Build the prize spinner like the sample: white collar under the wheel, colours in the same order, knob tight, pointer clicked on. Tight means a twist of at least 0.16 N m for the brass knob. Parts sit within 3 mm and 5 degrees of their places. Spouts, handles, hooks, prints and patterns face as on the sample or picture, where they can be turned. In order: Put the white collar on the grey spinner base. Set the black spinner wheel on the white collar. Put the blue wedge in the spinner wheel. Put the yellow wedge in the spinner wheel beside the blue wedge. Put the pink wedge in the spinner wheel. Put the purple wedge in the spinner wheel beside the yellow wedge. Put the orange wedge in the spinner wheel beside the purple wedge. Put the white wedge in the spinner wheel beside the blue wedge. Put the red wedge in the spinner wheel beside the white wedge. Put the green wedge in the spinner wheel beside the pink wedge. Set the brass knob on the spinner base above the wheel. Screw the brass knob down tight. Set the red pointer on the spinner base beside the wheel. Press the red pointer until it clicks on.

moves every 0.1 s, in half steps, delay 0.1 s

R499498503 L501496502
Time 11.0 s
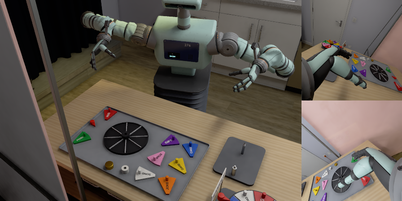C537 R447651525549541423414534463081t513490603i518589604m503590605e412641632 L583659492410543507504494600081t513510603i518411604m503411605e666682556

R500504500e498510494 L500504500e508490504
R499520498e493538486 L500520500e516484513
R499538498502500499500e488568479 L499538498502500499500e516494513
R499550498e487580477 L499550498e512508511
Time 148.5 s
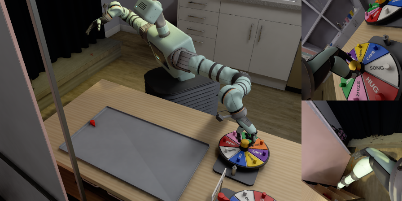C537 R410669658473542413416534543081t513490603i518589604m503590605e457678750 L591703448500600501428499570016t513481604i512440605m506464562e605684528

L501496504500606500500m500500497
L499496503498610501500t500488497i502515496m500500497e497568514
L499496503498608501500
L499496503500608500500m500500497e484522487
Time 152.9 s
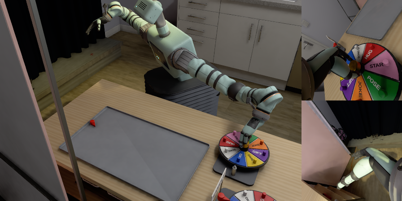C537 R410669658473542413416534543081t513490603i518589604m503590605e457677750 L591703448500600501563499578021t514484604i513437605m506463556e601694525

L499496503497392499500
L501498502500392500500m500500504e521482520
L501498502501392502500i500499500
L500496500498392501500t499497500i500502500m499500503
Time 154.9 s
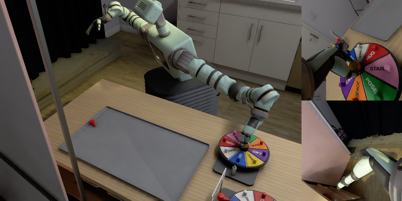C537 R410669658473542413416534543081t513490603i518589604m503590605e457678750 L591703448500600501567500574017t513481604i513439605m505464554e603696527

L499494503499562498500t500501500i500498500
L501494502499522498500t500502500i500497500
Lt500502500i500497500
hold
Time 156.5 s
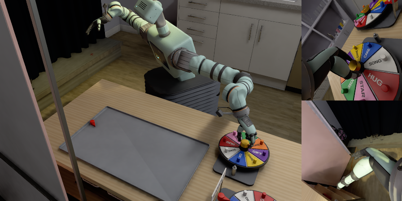C537 R410669658473542413416534543081t513490603i518589604m503590605e457678750 L591703448500600501425499566018t513482605i512438605m505464562e606679528

Lt500495500i500499500
L501496502t500499500i500502500
L501496502499508503500t501494499i501507499m500500499
L501496502499546503500t501489497i502512498m500500497
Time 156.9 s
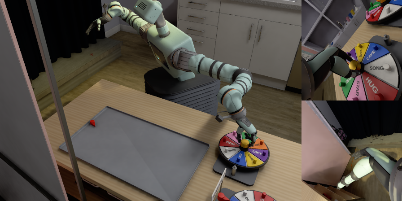C537 R410669658473542413416534543081t513490603i518589604m503590605e457678750 L591703448500600501420500560016t513480605i513439605m505464562e605677528

L501498502501586502500t501486496i502514497e519582528
L501496502500604500500m500500497
L501496502498610501500t500486496i501515496m500500497
L501496502498610501500
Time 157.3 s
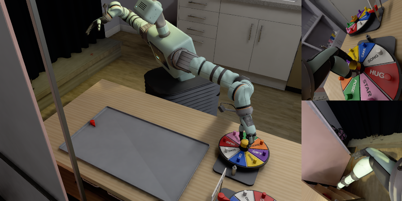C537 R410669658473542413416534543081t513490603i518589604m503590605e457678750 L591703448500600501481499598014t513479604i513440605m505464558e608693533

L501496502500610500500m500500497e484528487
L501496502500610500500
L501496502500610500500t501489498i502511498e467486455
L501494502497608499500t500496499i500504499m500500501
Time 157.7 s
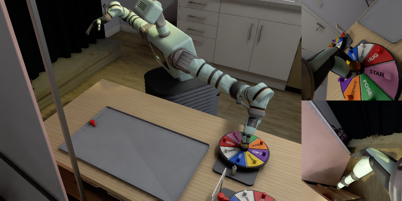C537 R410669658473542413416534543081t513490603i518589604m503590605e457678750 L591703448500600501559499580014t513479604i512440605m505464556e603695527

L499494503497602499500t500501500i500499500
L499494503499562498500t500501500i500498500
L499494503499514498500t500501500i500498500
L501496502502458499500t499501500i500497500
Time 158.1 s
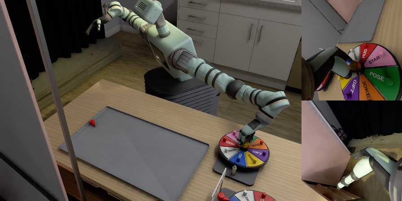C537 R410669658473542413416534543081t513490603i518589604m503590605e457678750 L591703448500600500589500545018t513482605i512439605m505464557e598688520

Re501498502 L504498502502412499500t499504500i500496500m500500501e537554547
L502498503499394498500m500500503
L499496503500392500500i501499500m500500504e534524547
L499496503500392500500m500500504e527498532
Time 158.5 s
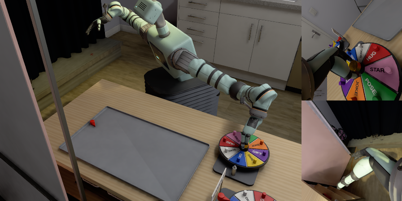C537 R410669658473542413416534543081t513490603i518589604m503590605e457678750 L591703448501600501545499589023t513485605i512435605m505464559e604696528

L499498503498392501500
L501498502498392501500e512454504
L503498501500392500500t500496500i500503500
L500496500500392500500t500494500i500505500
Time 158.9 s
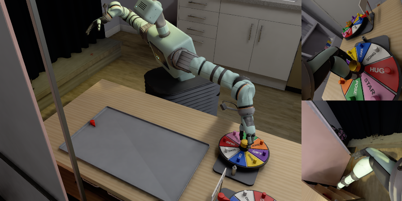C537 R410669658473542413416534543081t513490603i518589604m503590605e457677750 L591703448500600501456499590023t512486605i513436605m505464562e608687532

L501496502498398501500t500494500e474432462
L501496502497436499500t500494500i500505500
Lt500495500i499500500
L502496503500496500500t501495499i500505499
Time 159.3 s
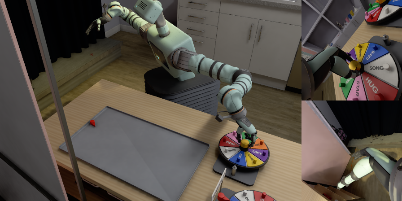C537 R410669658473542413416534543081t513490603i518589604m503590605e458677750 L591703448501600500419501559017t512481605i513439606m505464562e605677527

L502496503501506502500t502490497i501510498m500500498
L501498502501546502500t502486496i502515497m500500497
L501496502499588503500
L501496502498606501500t501486497i502515497m500500497e512588528
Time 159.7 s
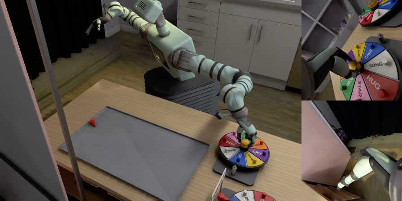C537 R410669658473542413416534543081t513490603i518589604m503590605e458677750 L591703448500600501443499582015t514479604i513440605m505464559e608685531

L501496502498608501500t500487497m500500497
L501496502500610500500
L501496502500610500500i502514496m500500497e483528485
L501496502500610500500
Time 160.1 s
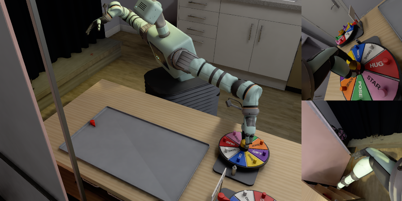C537 R410669658473542413416534543081t513490603i518589604m503590605e457678750 L591703448500600501522499598015t513480605i513440606m505464556e606697532

L501496502499608498500t500490498i502511498e469486458
L499494503497608499500t500496500i500503500m500500501
L499494503498602501500t500501500i500499500
L499496503500564500500t500501500i500498500
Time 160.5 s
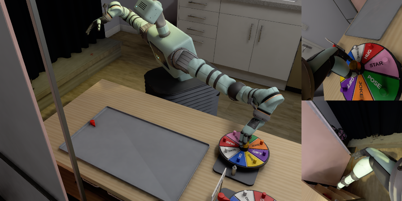C537 R410669658473542413416534543081t513490603i518589604m503590605e457677750 L591703448499600500586501552016t514481605i512440606m505464556e599690522

L499496503499522498500t499501500i500498500
Lt499501499i500497500
Lt499505499i500495500m500500501
Li500497500m500500504
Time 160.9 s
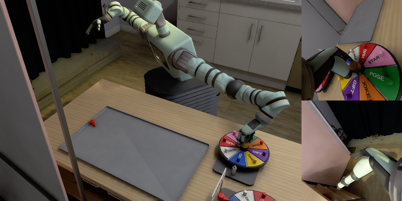C537 R410669658473542413416534543081t513490603i518589604m503590605e457677750 L591703448500600500590500543020t513483605i513437606m505464556e597687520

Lm500500505
L501496502502486499500t500501500
L503496501502444499500m500499503e525540529
L504498502500408500500
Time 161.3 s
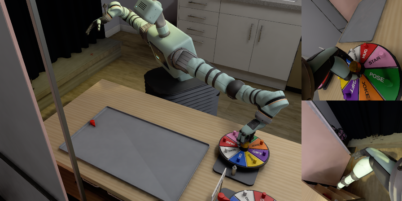C537 R410669658473542413416534543081t513490603i518589604m503590605e457677750 L591703448501600501585499552025t513487604i513435606m505464561e598688521

Re499498498 L502498503498394501500e538546552
L499496503500392500500
L499496503500392500500e527496532
L499496503498392501500
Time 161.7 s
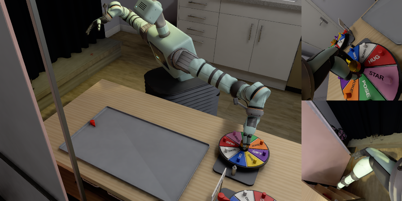C537 R410669658473542413416534543081t513490603i518589604m503590605e457677750 L591703448501600501512499599025t513486604i513435606m505463562e607696533

L501498502498392501500e510454500
L501498502500392500500t500496500i500505500
L500496500500390500500t500495500i500506500
L500496500499404498500
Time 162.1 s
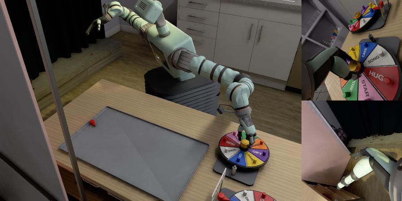C537 R410669658473542413416534543081t513490603i518589604m503590605e457677750 L591703448500600501435499576021t513484604i513438606m505463562e607682530

L501496502497446499500t500496500i500501500
L502496503498482501500t500496500
L502496503t500499500i500504499
L501496502500514500500t500495499i501510498m500500499
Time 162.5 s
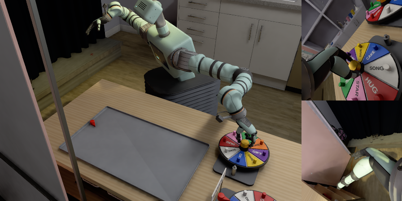C537 R410669658473542413416534543081t513490603i518589604m503590605e458677750 L591703448500600500419500558019t513482605i513438606m505463562e605676528

L501496502500556500500t500489498i501515497m500500497
L501496502501592502500t500490498i501513498e520584530
L499496503499608503500t500494499i501509499m500500497
L499496503498610501500t500492498i502510498m500500497
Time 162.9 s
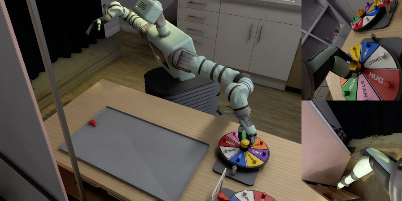C537 R410669658473542413416534543081t513490603i518589604m503590605e457677750 L591703448500600501455499589017t513481604i512440606m505463559e608686531

L499496503500610500500t500491498i502512497e491548497
L501496502500610500500t500490498i502513497m500500497
L501494502500608500500t500488497i502515496
L501494504497608499500t501492498i502509498e470484455
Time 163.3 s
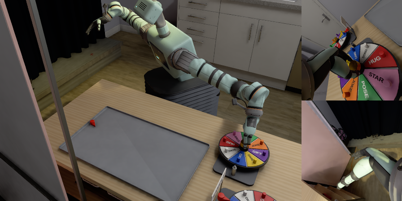C537 R410669658473542413416534543081t513490603i518589604m503590605e457677750 L591704448500600501545499589017t513481604i512440605m505463556e605696530

L501494504497610499500t500498500i500502500m500500501
L499494503500596500500t500501500i500499500
L499494503500554500500t500501500i500498500
L502496503499502498500t500501500i500497500
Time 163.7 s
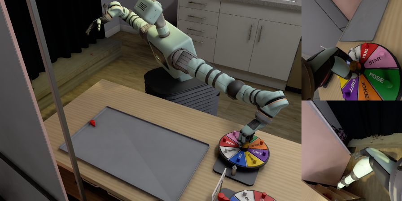C537 R410669658473542413416534543081t513490603i518589604m503590605e457678750 L591703448499600501590500544020t513484605i512439605m505463557e597687520

L502496503501446497500t500502500i500497500e527538530
L502498503502408499500t500503500i500497500
Re501498502 L502498503500394500500t500502500i500497500m500500502e539542553
L501496502498392501500i501499500m500500504
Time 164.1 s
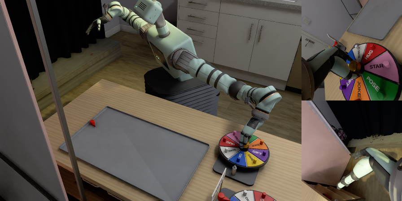C537 R410669658473542413416534543081t513490603i518589604m503590605e457677750 L591703448501600501551498586024t513486604i512435605m505463557e604695529

L498496501498390501500e527494532
L499498503498392501500m500500503
L501498502500392500500m500500502e508454502
L501498502500392500500t500496500i500504500
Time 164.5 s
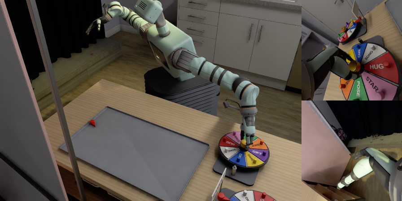C537 R410669658473542413416534543081t513490603i518589604m503590605e458677750 L591704449500600501472499596024t513486604i513435605m505463561e609690534

L500496500500390500500t500495500i500505500m500500501
L500494500497404499500t500495500i500505500e474432465
L501496502497446499500t500496500i500501500
Lt500496500
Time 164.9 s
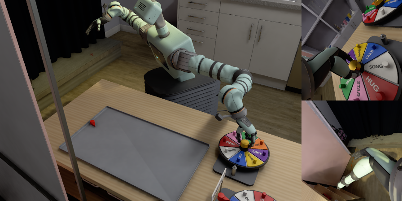C537 R409669658473542413416534543081t513490603i518589604m503590605e457677750 L591703448501600500420500559018t513481605i513438606m505463562e605677528

Lt500496500i500499500
L502496503500512500500t500497499i500505499
L501496502501554502500t500492498i501511498m500500498
L503496501501592502500t501488497i502516497m500500497
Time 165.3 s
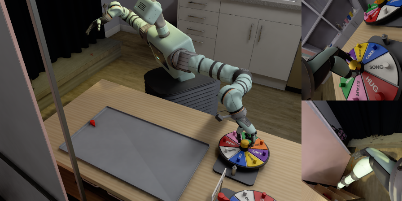C537 R409669658473542413416534543081t513490603i518589604m503590605e457678750 L591703448500600501431499572016t513479604i512439605m505463562e607681530

L503496501498608501500i502515497
L501496502498610501500t500487497m500500497e498572511
L499496503500610500500m500500497
L501496502500610500500
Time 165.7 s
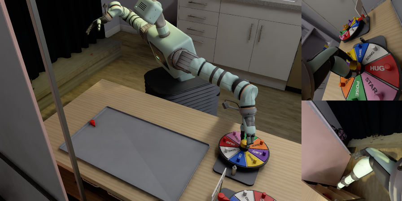C537 R410669658473542413416534543081t513490603i518589604m503590605e458677750 L591703448500600501505499600015t513479604i513440605m505463558e607696533

L501496502500610500500m500500497e474504469
L501496502498608501500t500491498i501509498m500500499
L501496502497608499500t500498500i500502500m500500501
L499496503497596499500t500501500i500499500
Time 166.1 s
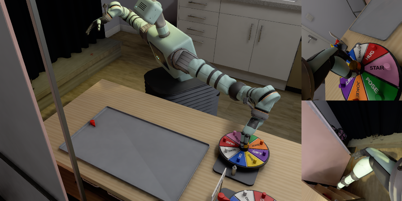C537 R410669658473542413416534543081t513490603i518589604m503590605e457677750 L591704448499600501577500564016t513480605i512440605m505463556e601692524

L499496503499556498500t500501500i500498500
Lt500501500i501498500
Lt499501500i500497500
Lt499504500i500496500
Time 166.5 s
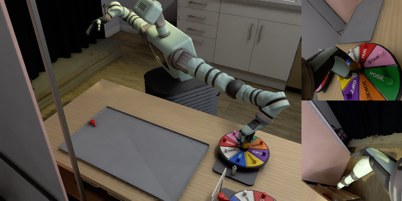C537 R410669658473542413416534543081t513490603i518589604m503590605e457677750 L591703448500600500590500543019t514483605i513438606m505463557e597687520

Li500497500
L501496502m500500501
L501496502500486500500m500500503
Re500496500 L502496503500444500500m500500504e525542529
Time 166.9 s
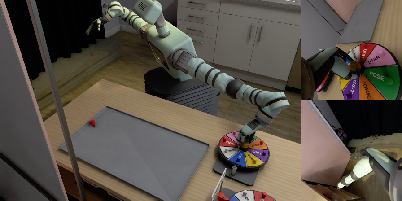C537 R410669658473542413416534543081t513490603i518589604m503590605e457677750 L591703448500600500588500547024t513486605i513435606m505463558e598688521

L502498503500408500500
L502498503500394500500m500500502
L501498502500392500500e534518542
L498496501498392501500m500500501
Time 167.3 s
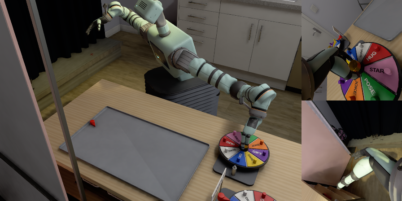C537 R410669658473542413416534543081t513490603i518589604m503590605e458677750 L591704448501600501542498591024t513486605i513435606m505463561e605695529

L498496501498392501500e518472516
L501496502498392501500
L502496503498392501500t500496500i500504500e498434482
L501496502500392500500t500494500i500506500
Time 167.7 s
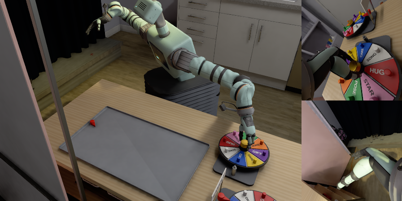C537 R410669658473542413416534543081t513490603i518589604m503590605e457677750 L591704449500600501453500588024t513486605i513435606m505463562e609686532

L500496500500404500500e470434460
L500498500497444499500t500495500i500506500
Lt500495500i500501500
L502496503t501495499i501506499
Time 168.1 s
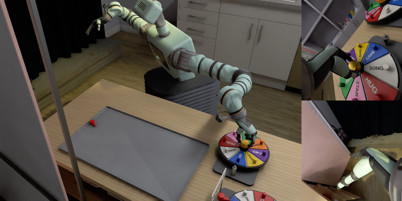C537 R409669658473542413416534543081t513490603i518589604m503590605e457677750 L591704448501600500419501559018t512481605i513439606m505463562e605677527

L502496503501512502500t502490497i501511497m500500498
L501496502501548502500t502486496i502516496m500500497
L501496502501580502500i501515496
L499496503500592500500m500500497
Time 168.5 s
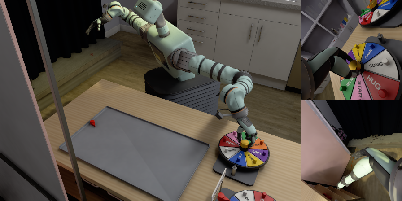C537 R410669658473542413416534543081t513490603i518589604m503590605e457677750 L591704448500600501442499582015t514480604i513441605m505463560e607685531

L499496503498596501500m500500497e502568518
L501494502498596501500t499487497i502515496
L501494502500596500500t500491498i502510498m500500499
L499496503500596500500t500498500i501502500m500500501e482516481
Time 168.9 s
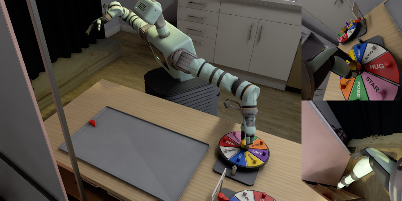C537 R410669658473542413416534543081t513490603i518589604m503590605e457678750 L591704448500600501511499599016t514480604i512441605m506463557e607696533

L499494503499582498500t500501500i500499500m500500502
L501496502497546499500t500501500i500498500
L501496502500504500500t500502500i500498500
L502496503502454499500t500502500i500497500e510502515
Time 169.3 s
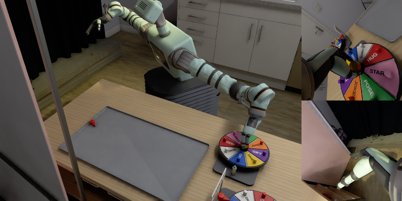C537 R410669658473542413416534543081t513490603i518589604m503590605e457677750 L591704448499600500547500588018t514482605i512439605m506463559e604697530

L502498503502418499500t500504500i500496500
L501496502500406500500t499503500i500497500m500500501e517484518
L501496502500406500500m500500502
L501498502500406500500m500500503
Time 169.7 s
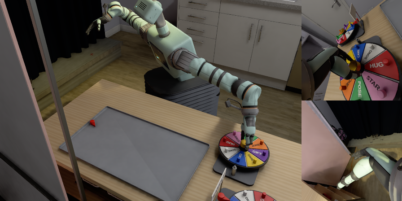C537 R410669658473542413416534543081t513490603i518589604m503590605e457678750 L591703448500600501481499598023t514485605i512435605m506463560e608693533

L501498502499406498500t499495500i500505500e495440482
L501496502499406498500t499494500
L501496502498416501500i500506500
L501496502498452501500t499495500i500501500
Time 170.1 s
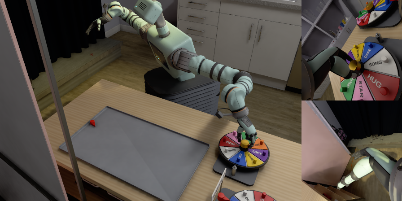C537 R410669658473542413416534543081t513490603i518589604m503590605e457678750 L591704448500600501423500564019t512482605i512438606m506463562e606679528

L501496502500484500500t501495499i501505499
L501496502500498500500t502491498i502510498m500500498
Li501510498m500500497
L501496502498506501500t502492498i501508498
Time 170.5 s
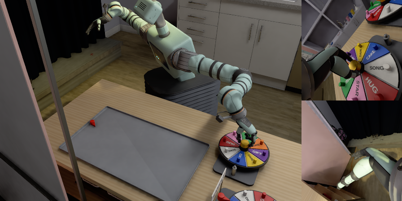C537 R410669658473542413416534543081t513490603i518589604m503590605e457678750 L591704448500600501419500559017t513481605i513440605m506463560e605677527

L500496500500520500500t501492498m500500497
L500496500500534500500m500500497
L501496502498538501500t501491498i501508498
L499496503498540501500t501490498i501509498m500500497
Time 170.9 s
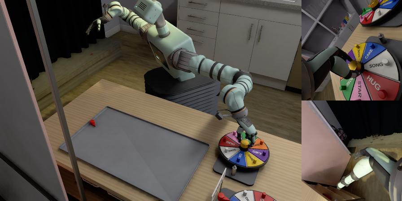C537 R410669658473542413416534543081t513490603i518589604m503590605e457678750 L591704448500600500430500572017t513481604i513440605m506463557e606680529

L501496502500540500500t501492499i501508499
L500494500500534500500m500500498
L499494503500518500500m500500498
L499496503t501491498
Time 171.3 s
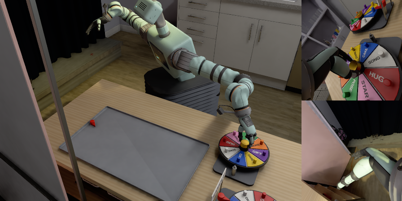C537 R410669658473542413416534543081t513490603i518589604m503590605e457678750 L591704448500600500452500588017t513481605i512440605m506463554e608687532

Lt501489498i501511498m500499498
Lt501488497i502513497
L501496502500506500500t501485496i502516496
L501496502500520500500t502483495i503518495
L501496502500534500500
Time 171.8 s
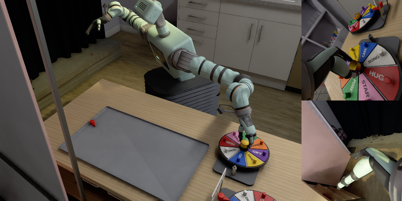C537 R410669658473542413416534543081t513490603i518589604m503590605e457678750 L591704448500600500458500591016t513480604i512440605m506462552e608689533

L501496502500540500500t501489497i502512497e498530504
L499494503498540501500t500493498i501508498
L498494501498538501500
L499496503500534500500
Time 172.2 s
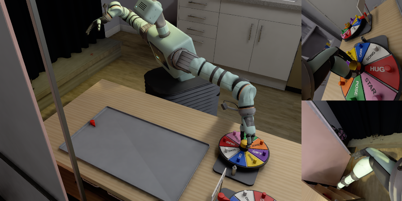C537 R410669658473542413416534543081t513490603i518589604m503590605e457678750 L591704448500600500487500599017t513481604i512440605m506462552e608694534

L499494503500520500500
hold
hold
L499494503500516500500t501489498i502511498
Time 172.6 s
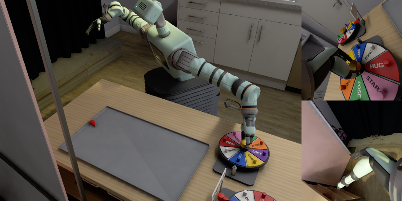C537 R410669658473542413416534543081t513490603i518589604m503590605e457678750 L591704448500600500496500600017t513481604i512440605m506462552e608695533

L499494503500532500500t501487497i502513497
L501494502500538500500t502485496i503515496
L499494503500540500500t502483496i503516496e489508488
L499494503500540500500t501489498i502510498
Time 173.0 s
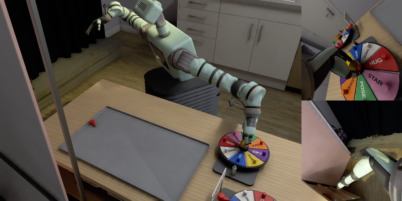C537 R410669658473542413416534543081t513490603i518589604m503590605e457677750 L591704448500600500523500597016t513480604i513441605m506462552e606697532

L499494503500536500500t501491498i501508498
L499494503500522500500t501489498i501510498
Lt502487497i502512497
Lt502485496i502514496
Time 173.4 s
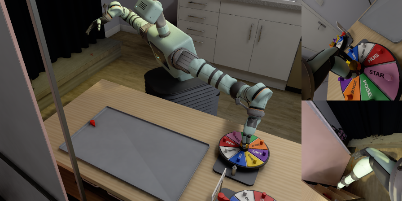C537 R410669658473542413416534543081t513490603i518589604m503590605e457677750 L591704448501600500539500592017t513481604i512440605m506462552e605697531

Lt502483496i502516496
L499494503500502500500t502481495i502518495
L499494503500516500500
L499494503500532500500
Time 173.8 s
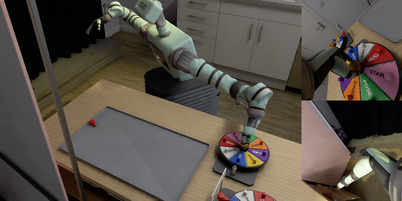C537 R410669658473542413416534543081t513490603i518589604m503590605e457677750 L591704448501600500544499590016t513480604i512441605m506462552e605697530

L499494503498538501500t502484496i503515496
L499494503498540501500t502482495i503516496
L499494503500540500500i503517495
L499494503500536500500e482486474
